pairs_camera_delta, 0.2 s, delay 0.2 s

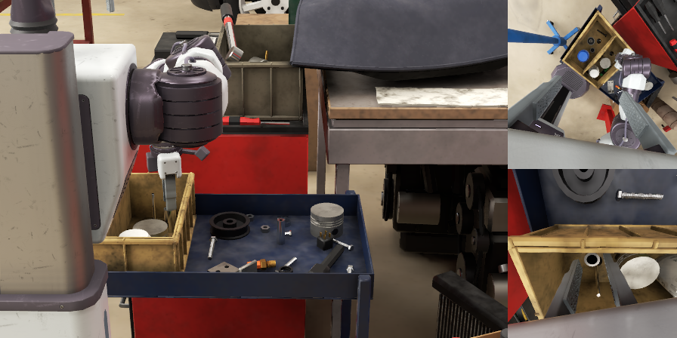R -190 82 1924, 1 92 40, 23 39 -89, 37. L -334 -312 1636, 1 92 40, 91 -18 38, 104. Camera 911, -1 -92 -40

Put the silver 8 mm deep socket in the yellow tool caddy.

R: position x=+11 y=-78 z=-38 rotation rx=+0.2 ry=+2.1 rz=+1.0 | L: position x=+0 y=+0 z=+0
